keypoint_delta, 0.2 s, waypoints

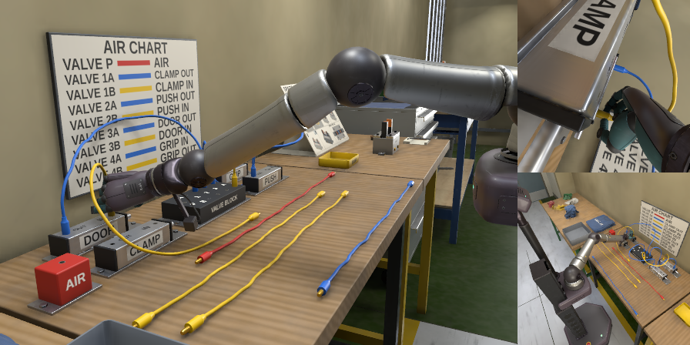R -330 306 948, -61 41 68, -75 -1 -66, 0, tips 17 37 104, 18 59 108, 6 45 62, -10 43 56, -22 42 51. Base. Camera 366, 0 24 97, 100 2 0

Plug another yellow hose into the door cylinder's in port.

R501496500499499499499499499t505523485i506474481m500500500r500500500l500500500 B500500500
